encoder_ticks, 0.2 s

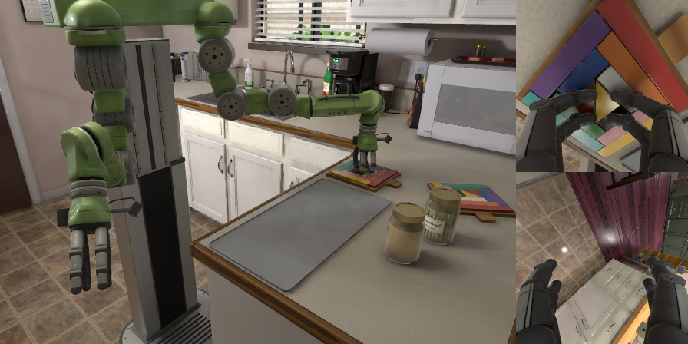R joints 35 -28 65 91 35 -109 26, 468 -462 1090, 51 -35 -79, 72 -32 61, 126, tips 18 -74 147, 18 74 147, -18 74 147, -18 -74 147. L joints 39 16 67 11 39 -116 132, 488 529 980, 0 0 -100, 67 -74 0, 16, tips 19 18 130, 18 -14 131, -18 -14 131, -18 15 132. Torso joints 805. Base. Camera 1008 -638 1517, -61 68 -41, 75 66 0
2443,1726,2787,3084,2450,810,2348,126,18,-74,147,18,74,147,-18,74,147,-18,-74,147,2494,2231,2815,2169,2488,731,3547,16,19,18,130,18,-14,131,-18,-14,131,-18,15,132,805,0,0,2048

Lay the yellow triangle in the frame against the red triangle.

2443,1726,2787,3084,2450,810,2348,126,18,-74,147,18,74,147,-18,74,147,-18,-74,147,2494,2232,2813,2169,2487,732,3546,16,19,19,130,18,-15,131,-18,-15,131,-18,16,132,805,0,0,2048
